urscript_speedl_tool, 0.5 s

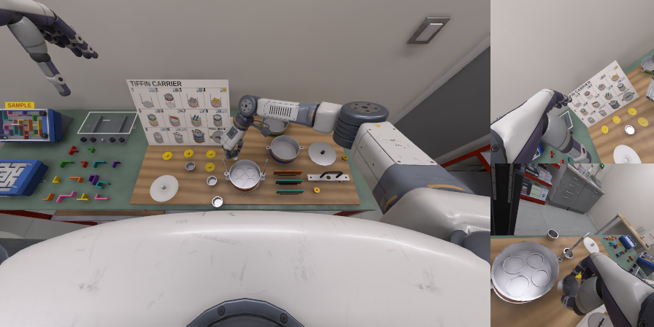R -51 609 357, 0 100 0, -78 0 -62, 22, tips 15 21 124, 16 71 125, 6 44 65, -10 41 58, -21 40 53. L -341 209 321, 0 100 0, 1 0 -100, 96, tips 15 12 123, 21 -106 124, 4 -106 125, -13 -107 122, -28 -104 102. Base. Head 0 63. Camera 719, 0 89 45, 100 0 0

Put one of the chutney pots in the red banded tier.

speedl(in_tool([0.077, 0.019, 0.060, -0.01, 0.00, -0.18]), a=5) # right
rq_move(236) # right
set_thumb([0.000, 0.000, 0.000]) # right
set_index([0.000, 0.000, 0.000]) # right
set_middle([0.000, 0.001, -0.003]) # right
set_ring([-0.001, 0.002, -0.002]) # right
set_little([0.000, 0.001, -0.002]) # right
speedl(in_tool([0.000, 0.000, 0.000, 0.00, 0.00, 0.00]), a=5) # left
rq_move(0) # left
set_thumb([0.000, 0.000, 0.000]) # left
set_index([0.000, 0.000, 0.000]) # left
set_middle([0.000, 0.000, 0.000]) # left
set_ring([0.000, 0.000, 0.000]) # left
set_little([0.000, 0.000, 0.000]) # left
set_base([0.000, 0.000, 0.000])
set_head([0.00, 0.00])
